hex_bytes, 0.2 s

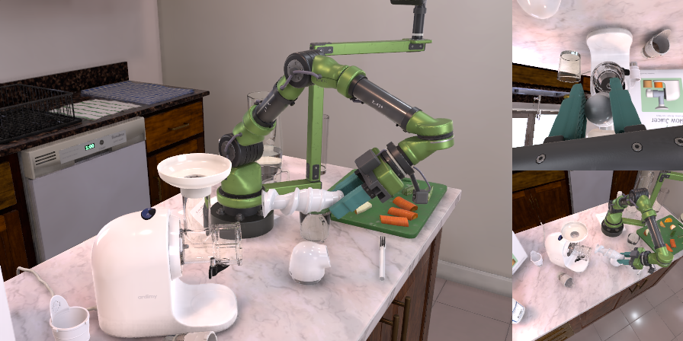R 148 400 891, -77 63 3, 9 16 -98, 30. Camera 1674, 0 35 94, 100 1 0

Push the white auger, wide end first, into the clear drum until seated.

85281285B7F58007F6FF1
